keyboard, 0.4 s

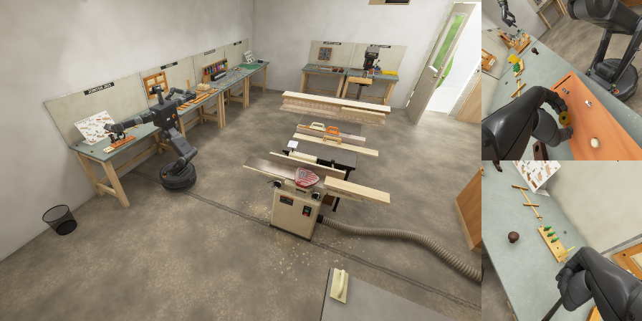R -1066 1222 3058, 0 100 0, -100 0 -3, 0, tips 21 44 80, 17 48 125, 6 44 75, -10 40 67, -22 38 60. L -1482 1381 2344, 0 100 -1, -58 -1 -81, 32, tips 17 -21 124, 25 -68 126, 7 -68 125, -9 -40 60, -22 -40 55. Base. Camera 2289, -1 59 80, 100 1 0

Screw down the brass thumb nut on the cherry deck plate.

R> d1 L> d1 q42 x2 thumb -1 -3 0 index -1 1 0 ring 0 0 4 little 0 0 2
